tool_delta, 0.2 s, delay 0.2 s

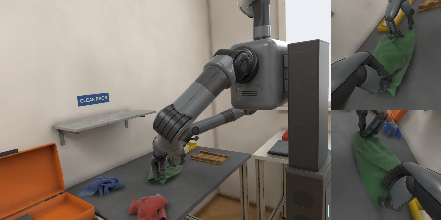R 32 484 1250, 1 100 0, -97 1 -26, 28, tips 17 25 124, 26 69 125, 6 69 125, -15 68 121. L -54 469 1062, 1 100 -1, 33 -1 -94, 0, tips 13 -40 124, 24 -51 125, 6 -52 125, -13 -47 121. Base. Camera 502, -1 13 99, 100 8 0

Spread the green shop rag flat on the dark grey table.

R500500503t500500500i500500500m500500500r500500500 L500500501t509467484i498520490m500510495r500499500 B500500500
